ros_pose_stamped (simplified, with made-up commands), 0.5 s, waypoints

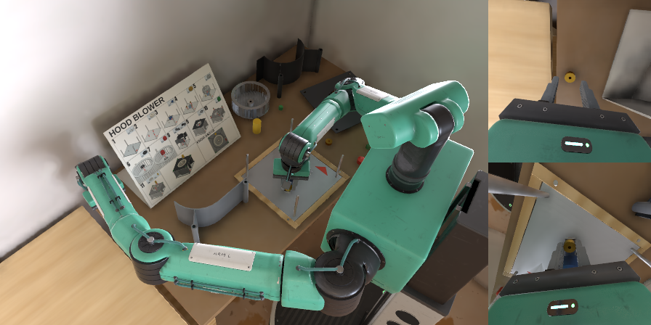R 364 -105 38, 0 0 -100, 88 48 0, 24. L 784 280 50, 0 0 -100, -30 -95 0, 44. Base. Camera 52 632 1277, 32 -48 -81, -83 -55 0
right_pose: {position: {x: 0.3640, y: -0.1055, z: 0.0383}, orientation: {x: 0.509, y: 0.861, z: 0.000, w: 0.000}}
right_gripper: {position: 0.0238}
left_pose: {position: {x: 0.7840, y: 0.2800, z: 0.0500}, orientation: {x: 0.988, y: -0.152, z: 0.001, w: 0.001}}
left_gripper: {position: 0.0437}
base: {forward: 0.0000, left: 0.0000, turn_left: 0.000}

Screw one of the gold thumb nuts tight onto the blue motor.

right_pose: {position: {x: 0.3647, y: -0.1045, z: 0.0395}, orientation: {x: 0.457, y: 0.890, z: 0.000, w: 0.000}}
right_gripper: {position: 0.0388}
left_pose: {position: {x: 0.7841, y: 0.2801, z: 0.0500}, orientation: {x: 0.988, y: -0.152, z: 0.001, w: 0.000}}
base: {forward: 0.0000, left: -0.0001, turn_left: 0.000}
